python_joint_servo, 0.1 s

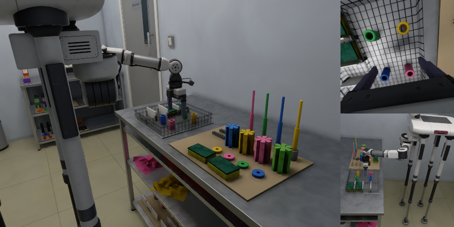R joints -81 104 99 111 81 77 -30, 657 208 90, 0 1 -100, 3 -100 -1, 110. Torso joints 628. Base. Camera 66 -739 471, 47 81 -33, 85 -52 -5
arm.servo_j([-1.413, 1.810, 1.727, 1.940, 1.407, 1.343, -0.516])
arm.gripper.move(0.110)
torso.move(0.628)
base.move(0.000, 0.000, 0.000)

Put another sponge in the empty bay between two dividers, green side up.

arm.servo_j([-1.377, 1.828, 1.718, 2.077, 1.413, 1.322, -0.701])
